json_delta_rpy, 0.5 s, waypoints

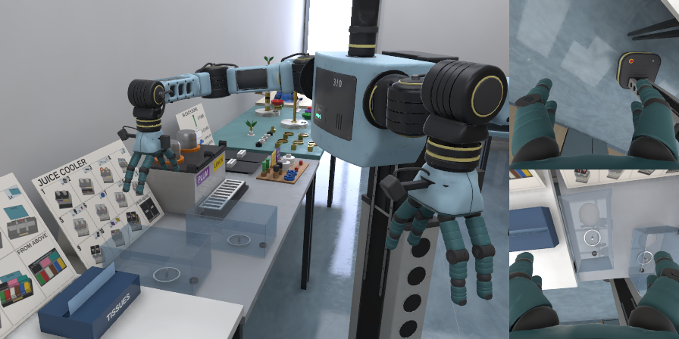R 526 -149 273, -1 0 -100, -63 -78 1, 112, tips 19 -85 120, 19 84 120, -19 85 120, -19 -85 120. L 236 529 377, 0 0 -100, 0 -100 0, 112, tips 19 66 131, 19 -66 131, -19 -66 131, -19 66 131. Base. Camera 619 937 677, -30 -90 -33, -95 31 2

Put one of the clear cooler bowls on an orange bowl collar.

{"right": {"position": {"x": 2.9, "y": 15.7, "z": -119.6}, "rotation": {"roll": 0.4, "pitch": -0.4, "yaw": 5.9}, "grip": 0.99, "thumb": {"thumb_x": 0.0, "thumb_y": 0.6, "thumb_z": -0.5}, "index": {"index_x": 0.0, "index_y": 0.3, "index_z": -0.3}, "middle": {"middle_x": 0.0, "middle_y": 0.4, "middle_z": -0.7}, "ring": {"ring_x": 0.0, "ring_y": 0.3, "ring_z": -0.2}}, "left": {"position": {"x": 0.0, "y": -0.3, "z": 0.1}, "rotation": {"roll": -0.1, "pitch": -0.1, "yaw": 0.0}}, "base": {"forward": 0.1, "left": 0.0, "turn_left": 0.0}}
